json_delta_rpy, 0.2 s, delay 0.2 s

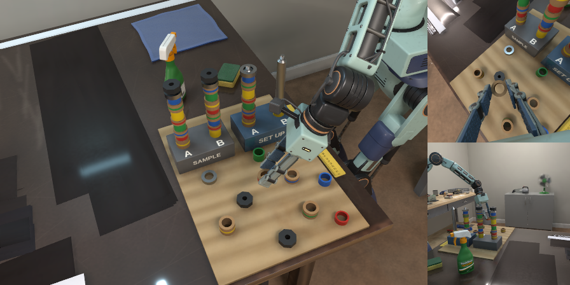R 559 355 146, 44 -18 -88, -40 -92 -2, 37. Camera 767 851 834, -12 -67 -74, -96 26 -8

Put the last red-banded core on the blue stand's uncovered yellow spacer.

{"arm": {"position": {"x": -18.1, "y": -33.7, "z": 28.1}, "rotation": {"roll": -0.4, "pitch": 0.2, "yaw": -2.8}, "grip": 0.25}}
